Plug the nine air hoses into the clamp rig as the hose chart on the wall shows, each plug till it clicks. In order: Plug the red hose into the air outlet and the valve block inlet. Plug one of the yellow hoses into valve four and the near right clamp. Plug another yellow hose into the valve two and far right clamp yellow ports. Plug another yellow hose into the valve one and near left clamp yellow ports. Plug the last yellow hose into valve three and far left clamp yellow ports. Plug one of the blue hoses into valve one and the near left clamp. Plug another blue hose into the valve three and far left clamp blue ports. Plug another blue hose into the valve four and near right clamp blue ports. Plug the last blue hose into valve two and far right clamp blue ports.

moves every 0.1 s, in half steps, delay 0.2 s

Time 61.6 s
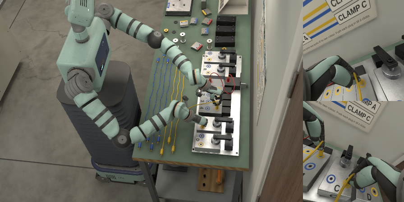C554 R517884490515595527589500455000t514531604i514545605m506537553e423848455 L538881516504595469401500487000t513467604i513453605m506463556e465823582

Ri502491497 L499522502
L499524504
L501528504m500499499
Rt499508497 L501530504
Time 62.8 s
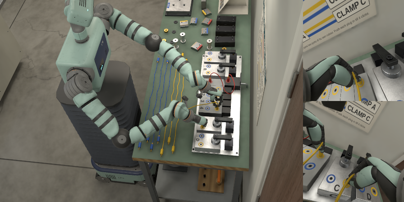C554 R517884489515595527589499454000t514530604i514545605m506537553e423848455 L538883516504595469401500487000t515468604i514454605m506463555e463824579

Lt498490497i501507497m500500499
R498502499 L499504504
R498494499 L499496504
R498490499t500504499i501496499 L499494504t499492497
R498490499t501500500i500499500 L499492504t498499499i500500499m500501502
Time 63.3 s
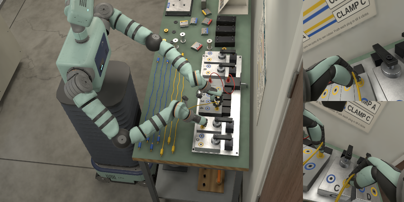C554 R517883490514595527589500454000t514531604i514545605m506537553e423848455 L538883516504595469401500487000t515467604i514453604m506462554e464824580

R495474497t501499500i500501500 L496476509502500499500t498506500i499493501m499501504e513484514
R492446492496500501500t500498500i500502500 L494448515506502500500t499509500i499490501m499501507e523472529
R486430490486496505500t499498500i499504500 L488430530515504500500t499509500i499491502e531466547
R478426490477494508500t499493499i499510500m500499504 L475424549523506500500t500506500m500500504e535462563
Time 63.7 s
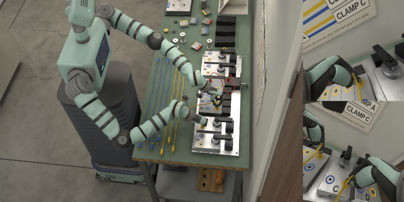C554 R517880488514595527589500454000t515529605i514545605m506537553e424845453 L538880516504596471401500487001t513470604i513451604m505464557e467821584

R470438488471492509500t499494500 L462436567529506501500t500502500e531466572
R464458488466492510500m500498505 L452458581535508501500e524470573
R461478492465492514500m499500505e509474490 L444478587537510501500
R461488492465490514500t499500500 L442488588539510502500
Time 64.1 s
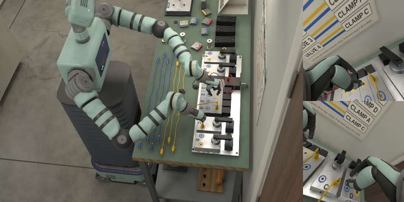C554 R512866485508599510591497459009t514524604i513554605m506536557e426839449 L532867528504599488400503491011t513478604i513444606m505464562e474814600

R459496491463490513500m500501503 L443494591539508502500
R459502491464492511500 L443500593539508502500
R459504491466492512500 L447506594536508503500
R457510489468492512500m500500501 L452510597536506503500
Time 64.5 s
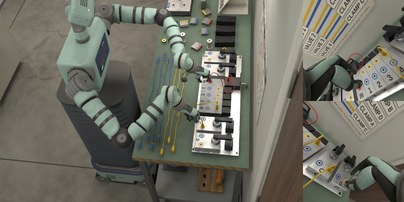C554 R503865482499599484594495466010t513523604i513555605m505536561e426835447 L521865548505599515400505500011t513477604i513444606m505464562e476809615

R458516487470492511500 L456514598535506501500
R460520486472492511500 L460520597532506502500
R461524484473494509500 L465524601531506502500
R461530484475494508500 L469530602529506501500
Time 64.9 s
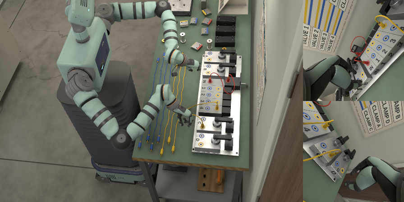C554 R494868478494592461596495474010t513523604i513555605m506536562e424836446 L511868569507592539400505507011t513477604i513444606m505464562e475807627

R461536482477494508500 L474536601527504501500
R461538482477494508500 L479538598525504500500
R463542482480494507500 L480540592522504502500
R467542483482496506500e485508494 L483542582520504501500e484512539
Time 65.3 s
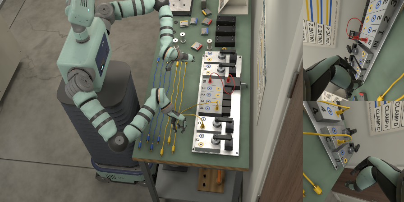C554 R486875473490582444598497479010t513523604i513555605m506536562e419839444 L505875592509582556401503512011t513477604i513444606m505464562e472809640

R473544485484496506500 L487546567516504500500
R480548489486496505500 L489550549515502500500
R487552495491498504500 L492550531510502501500
R494552498495500503500 L495552513506502500500
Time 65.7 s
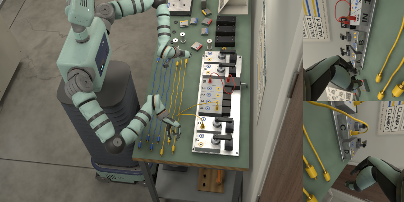C554 R479885469489574433599499483010t513523604i513555605m506536562e416842444 L502885608511574567401501515011t513477604i513444606m505464562e469813646

R498540501498500501500 L497540503
R498518501 L498516499502500501500
L498500499
hold
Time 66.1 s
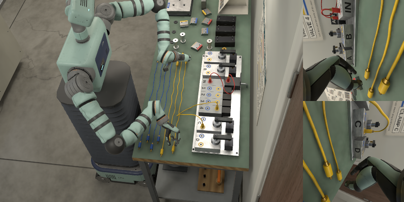C554 R478895469488571430599500483010t513523604i513555605m506536562e416845446 L502895611511571570401500516011t513477604i513444606m505464562e468819645

hold
hold
hold
hold
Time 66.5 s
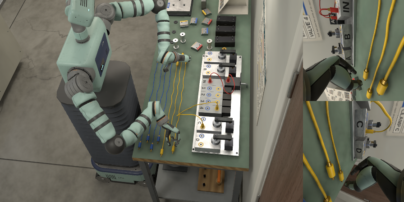C554 R478895469488571431599500483010t513523604i513555605m506536562e416845446 L502895611511570570401500516011t513477604i513444606m505464562e468819645

R499498498
hold
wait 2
L498498499e494512507
Le477542525
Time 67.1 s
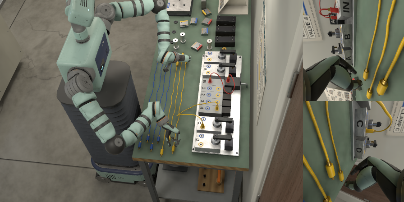C554 R478895469488571430599500483010t513523604i513555605m506536562e416845446 L502895611511570570401500516011t513477604i513444606m505464562e468819645

Le465564532
Re506494500 Le457568530
R498496501 Le455570523
Le452570516
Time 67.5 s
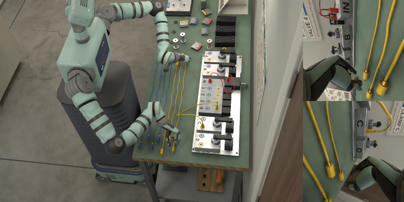C554 R478895469488571431599500484010t513523604i513555605m506536562e416844446 L502895611511571570401499516011t513477604i513444606m505464562e462831650

Le450570510
Le450566503
L498498501e465544499
hold
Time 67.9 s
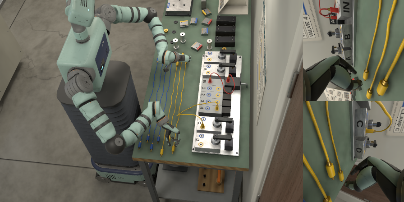C554 R478895469488571431599500483010t513523604i513555605m506536562e416844446 L502895611511571570401499516011t513477604i513444606m505464562e451846653

hold
hold
hold
R499508502 L496508499500504500500
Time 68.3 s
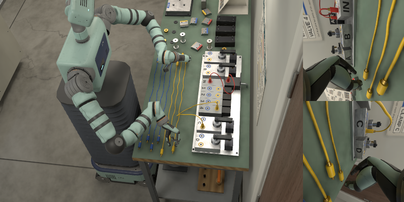C554 R478895469488571431599500483010t513523604i513555605m506536562e416844446 L502895611511570570401500516011t513477604i513444606m505464562e449848653

R499518502499498498500 L496518499500506500500
R498522499 L498522499499506498500
R498522499 L498522501
R498520501 L498518501
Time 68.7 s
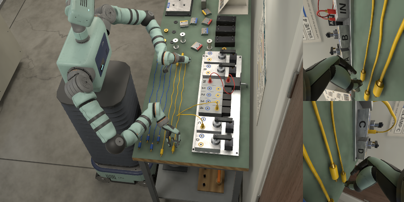C554 R479899469489571430599499484010t513523604i513555605m506536562e416845446 L502899611514570570402500519011t513477604i513444606m505464562e449848653

R498514501t500503500i500499500 L498514499t500497500i500505500
R498508499t500505500i500497500 L498508499t500495500i501507500
R498504499 L496504499t500495500i501507500
Rt501505500i500496500 Lt500495500i501508499
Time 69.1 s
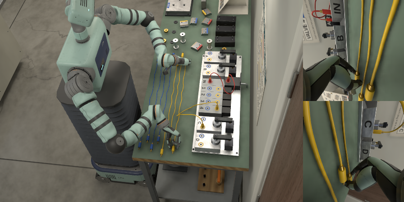C554 R479902469489570430599499484008t512525604i513555605m506536562e416846447 L502902611515571569402501520008t512476604i513447606m505464562e449848653

Rt501505500i500496500 L498502499499500502500t500495500i501509499
Rt501505500i501495500 Lt500495500
Rt501500500 Lt501496499i501508498
Rt501504499i501495499 Lt501492497i502511496m500500498
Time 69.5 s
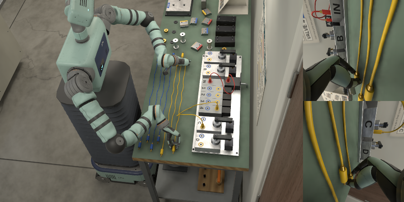C554 R479902469490570430599499484003t512529605i513553606m506536562e417846448 L502902611515571569402501520003t512472605i513450607m505464562e449849652

R498500499t502508497i502492497m500500498 Lt502489495i503514494m500500497
R498492501t502512496i502489496m500500497 L496494499
R497482503 L495484497t502488497i503516495m500500497
R498468506t501510497i501491497m500500497 L495468495t501488497m500500497
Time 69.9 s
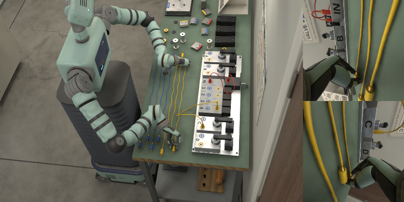C554 R479902469490571430599499484002t512530604i513551605m506537561e417846448 L502902611514571569402500520002t513472604i514451606m505464559e449849652

R500458508t501506498i501494498m500500497e507490496 L495460495t501491498i500510497e506492502
R498458508t500505499i500495499 L496460493t501493499i500507498m500500497e508490500
R498464506m500500497 L498464493
R499478504 L499476498t502492498m500499499
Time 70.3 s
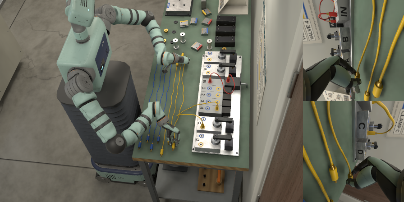C554 R479895470490571430599499484002t512529604i513552605m506537557e417845446 L501895609514571569402500520003t512473605i513452606m505464556e450847653

hold
hold
hold
R502478499509502498500 L501478488490498499500
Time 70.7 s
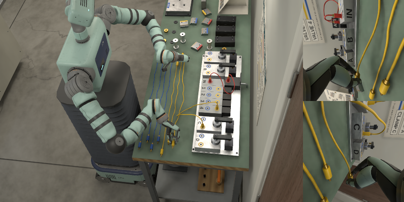C554 R479892471489571430599499484002t512529605i513552606m506537556e417845446 L501892609514571569402500520004t513473605i513451607m505463555e450847653

R509458496520504493500 L505458474479496501500
R512444495527504491500 L507444465471496501500
R512438493532504490500 L509438459467494500500
R512436493534506488500t501506498i501494498m500500501e490454466 L509436459465494501500e516486494
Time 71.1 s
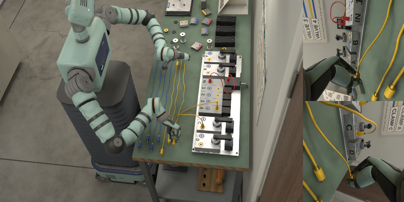C554 R481885471491579440598497482002t512529605i513552606m506537555e416840443 L502885604512580559402502517004t513473605i513451607m505463555e451846653

R514436493534506488500i501495498 L509434459465494501500
R516436494534506490500 L510436461465494501500
R514438493534506490500 L513438460465494501500
R516442494534506488500 L513442458465494499500
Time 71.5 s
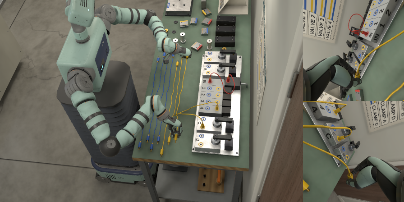C554 R485872470496593463597494477002t512529605i513552605m506537556e413831436 L505872594509593536401505512004t513473605i513451607m505463555e454844651

R518446494534506488500 L515444457465494499500
R520450493534506490500 L520450456465494501500
R523454492534506490500 L524456455465494501500t500492497m500500501
R526460494534504488500 L527462451463494499500t500490497i501509497
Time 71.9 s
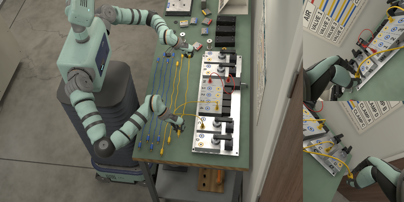C554 R489861469503599488595494471002t512530604i513552605m506537556e409825432 L509861583507599511400506505004t513473605i513451607m505463555e457842646

R530468495534504488500 L532468448463494499500t501489497i502511497m500500499
R533476494534506488500 L537474446465494499500i502512496m500500498
R536482495534506488500t501506498i501493498m500500499 L544482443465494499500t502488496i502513495
R540488496534506488500t501507498i501492498 L551490441463494499500t502487496i502514495m500500498
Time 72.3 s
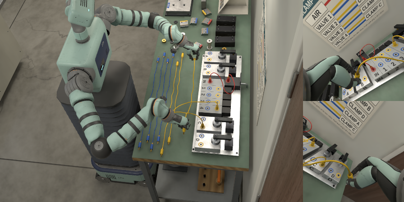C554 R496854468511598513594494465002t512530604i513552605m506537556e407824431 L516854570506599484400506499003t513472605i514451607m505463555e461842640

R543496495534506488500t501509498i501491498m500501498 L554498438463494499500
R545502495534506488500t501510497i501491497 L555504438463494499500
R544508497532506488500t501511497i501490497m500501498 L555508438463494499500
R540524496532506488500t501511496i502489496 L549526440465494499500
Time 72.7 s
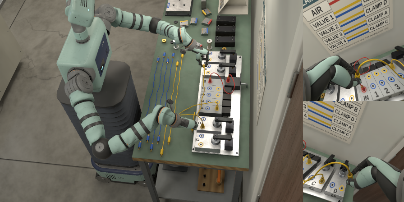C554 R507853468520590538592497460002t512530605i513551605m506537555e408828433 L528853555507591458400504493003t513472605i514451606m505463553e463844630

R532544498530506487500 L537546444468496498500
R516566500523506490500m500500499 L518566455472496497500
R504582501519504492500 L502582469478496498500
R498584501514502493500 L493584478484496498500
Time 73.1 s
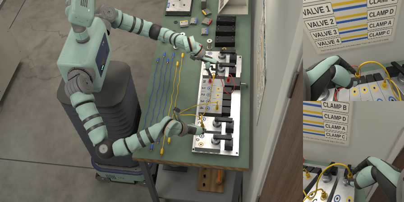C554 R514862467529578556590499456002t512530604i513551605m506538553e408838437 L537862542508578438401501489003t513472605i514451606m505463553e461848621

R496574501512502495500t501510497i501492498 L494576484488498499500e479526486
R494554498509502498500t502509497i501493498 L500558492490498499500e490512489
R495536497504502499500t502508498i501494498 L511538499
R492520492t502506498i501494498 L519522505t502489497i501512496
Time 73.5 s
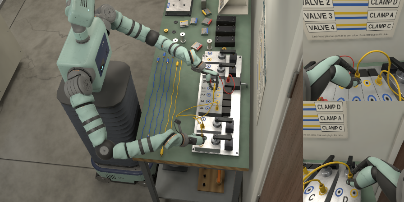C554 R514878467532571563589500455002t512530604i513552605m506538553e405846441 L537878538509572431401500487003t513472605i514451606m505463553e457854618

R491510487t501505499i501495499m500500501 L524510510t502492498i500508498
R494500492m500499502 L516500508t502493498i500507498m500500501
R496496499m500499503 L503498505m500500502
hold
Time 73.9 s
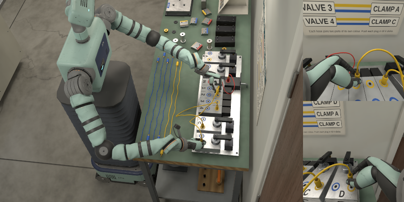C554 R513882464532571563589500454003t512529605i513552606m506538554e404847441 L541882539509571431401500487003t513472605i513451607m505463553e458852616

R497496503 L497496503m500500502
L497496503498500499500
hold
R499496504
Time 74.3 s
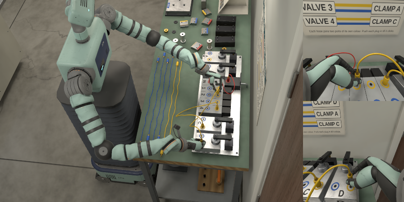C554 R513882464532571563589500454002t512529605i514552606m506537556e404847441 L541882539509571430401500487003t514473605i513451607m505463555e458852616

R498496506
hold
hold
hold
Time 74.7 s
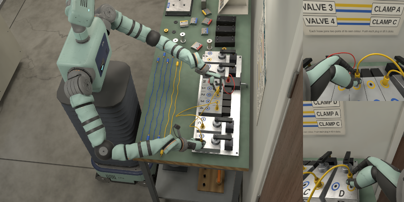C554 R513882465532571563589500454002t512529605i514552606m506537556e404847441 L541882539509571430401500487003t514473605i513451607m505463556e458852616

R496498501 L502500501
R492500500 L504502501
R494502500 L502502501
R497504503 L498502501t500492498
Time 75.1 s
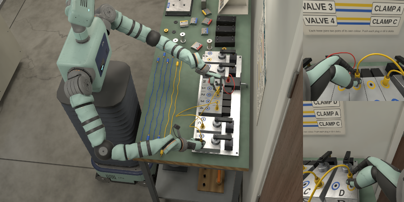C554 R512882465532571563589500454002t512529605i514552606m506537556e403848441 L542883539509571430401500487003t514473605i513451607m505463556e458852616

R497504503 L498502501
R498502501 L497502503
R498502501 L497502503
R498502501 L495502503
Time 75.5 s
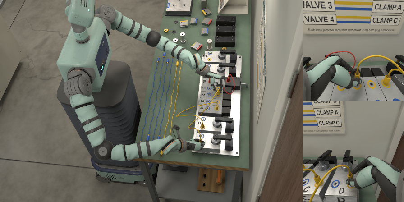C554 R512884464532571563589500454002t512529605i514552606m506537556e403848441 L542884539509571430401500487003t513472605i513451607m505463556e458852615

hold
L498500501
R499498502
Ri500494498 Lt500492498i502509497
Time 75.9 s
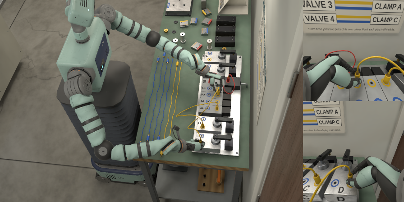C554 R512884464532571563589500454002t513529605i514552606m506537556e403848442 L542884539510571430401500487003t513472605i513450607m505463556e458852615

Rt501507498i500493498 Li502510497
Ri501492498m500500499 Lt500491497m500500499
Rt501513496i502488496 L495498503t501485495i502515495
R499496502t502519492i503481492 Lt501478492i503522491
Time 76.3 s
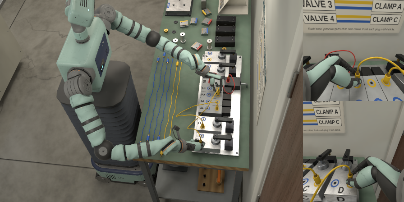C554 R512885464532571563589500454002t513529605i513552606m506537556e403848442 L542885539510571430401500487003t513472605i514451607m505463556e458852615

R502500501i503482493m500501498 L495500503t502476490i504526488m500500499
R499506502t501511496i502490496 L496506501t503475489i505527487m500500498
R497508503t501512496i502488496 L498510501
R499510502t500514495i501486495 L498512501
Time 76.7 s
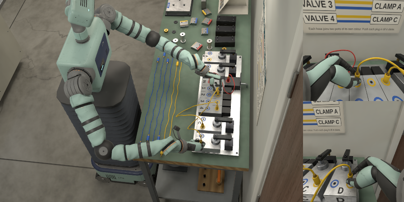C554 R512885464532571563589500454001t514530604i514551605m506538554e404848442 L541885539510571430401500487002t513471604i514451607m505463554e457853615

Rt500517494i502483494
Rt501519492i503481492
R499500502500500500500t501521491i504479491
R498498501t501523490i504477489 L498500501
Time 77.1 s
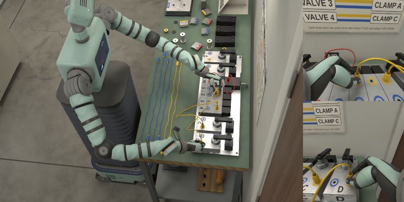C554 R512886464533571563589500454001t514531604i513551605m506538553e404849442 L541886539510570430401500487002t513471604i513451606m505463553e457853615

hold
hold
R499496504495500503500t501517494i503484494 L498500501506500502500t502482493i504519492
R499496504491500504500t500505499i500495499 L498498501510500503500t501495498i501506498
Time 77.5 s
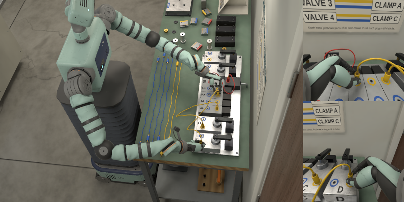C554 R512886464533570563589500454001t513530604i514551605m506538553e404849442 L541886539510571430401500487002t513471604i513451606m505463553e457853615

R501496504486500507500t500499500i499501500 L498498499516500502500t500501500i500499500
R500494506481500510500t500499500i499501500 L500496500522500502500t500501500i500499500
R500490506476500512500t500498500i499502500 L501492498528500503500t500502500i500499500
R500486506471500515500t500498500i500502500 L499488496531500506500t500502500i500498500
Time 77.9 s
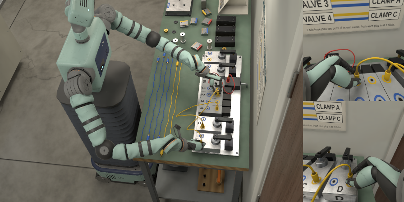C554 R512886464529578555589500454004t513529605i513553606m506538553e405848442 L541886539509578439401501487005t513473605i513449607m505463553e459851613

R500480506469500515500t500497499i500503499 L499478496531500506500t500506500i499493499m500500502
R500472506472500513500 L499472498532500504500t500506500
R500474506474500514500t500496500i500501500m500499503 L499474498530500504500t500503500i500496499m500501506
R501478504479500511500m500500505 L499478498524500502500t500499500m500500503
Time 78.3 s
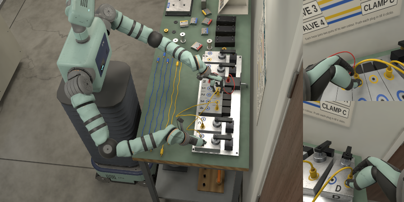C554 R513883465520591537589500454008t513526604i513555605m506538553e410844442 L541883538505591459401500487012t513478605i512444606m506463554e462845606

R499486504488500507500 L498486499514500502500t500498500i500501500m500500502
R499492504495500503500m499500505 Lm500500502
Rm499499504
hold
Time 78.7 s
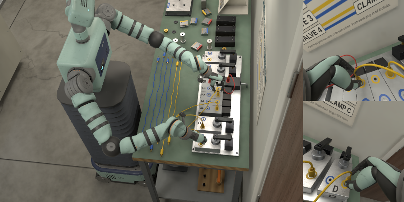C554 R513881465514595528589500454011t513523605i513556605m506537558e414842442 L541881538504595470401500487011t513477605i512443606m506463558e464842602

Rm500500502 Lm500500502
Rt499500500
Rt500505500i500495500m500500501 L499496504t500495500i501507500m500500503
R499498502m500500501
Rt500505500i500495500 Lt500495500i501507500
R499498504t499505500i500495500 L497496503t500495500i500505500
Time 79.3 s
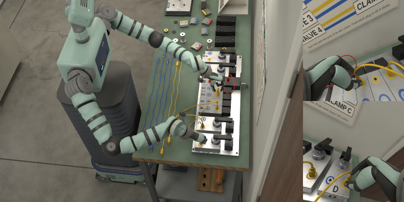C554 R513881465514595528589500454008t513525605i513554606m505537562e414842442 L542881538504595470401500487008t513475605i513446606m506464561e464842602

Rt500502499i500498499 L497498503t500498499i500504499
R498498501t500506498i501493498m500500499 Lt500493498i501508497m500500498
R498502501t500501500i500499500m500500501 L497502503t500497500i500501500m499500500
R498506501t500504499i500496499m500500499 L497506503t500499500i500501500
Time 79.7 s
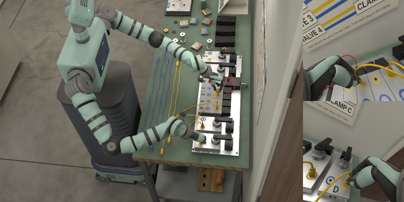C554 R513881465514595528589500454000t513530604i513549605m505537562e414842442 L542881538504595470401500487000t513471604i513453606m506464562e464842603

R498510501t500508498i501492498m500500497 L499510504t500496499i501505499m499500500
R500516500t501510496i502489496m500500497 L499516502t500494498i501508497m500500498
R500522500t500507498i501493498m500500497 L501520502t500494498m501500497
R500524500t500506498i501495498m500500497 L501524504
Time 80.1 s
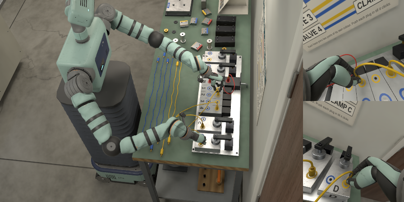C554 R513882465515595528589500454000t513531604i514547605m505537561e414842443 L541882538505595469401500487000t513470604i514453606m505464562e464842602

R502528499 L503528503i501505498m500500497
R502530499m500500498 L504530501i501506498
R502524501 L504524501i501506498m500500498
L501522502m500500498
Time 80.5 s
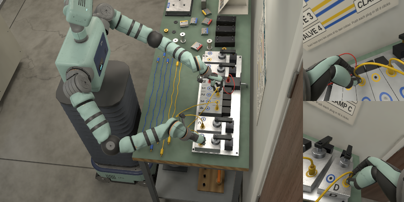C554 R513884464515595528589499454000t514530604i514547605m505537557e414843444 L542883539505595469401501487000t514471604i514454605m505463558e464842601

R501518502 L500518500
R501510502 L500510500
R500506500 L500506500
R499506502
